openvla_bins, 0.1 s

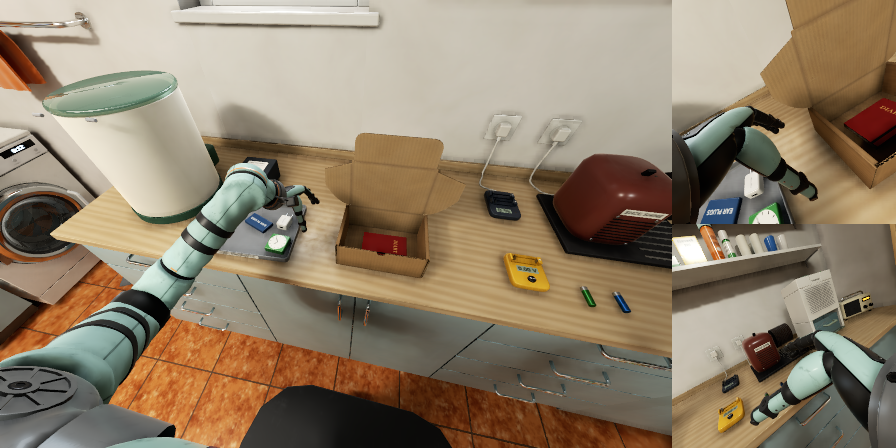R 570 229 270, -31 -45 83, 90 -41 12, 81, tips 13 -10 103, 18 89 104, 3 90 105. L -68 -26 627, 39 66 64, -23 75 -62, 81, tips 13 10 103, 18 -88 105, 4 -89 105. Base. Head 13 43. Camera 569, -2 -68 -73

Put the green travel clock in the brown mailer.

128 128 128 128 128 128 255 128 128 128 128 128 128 128 128 128 111 132 131 128 128 129 254 128 128 128 128 128 128 128 128 128 128 128 128 128 128
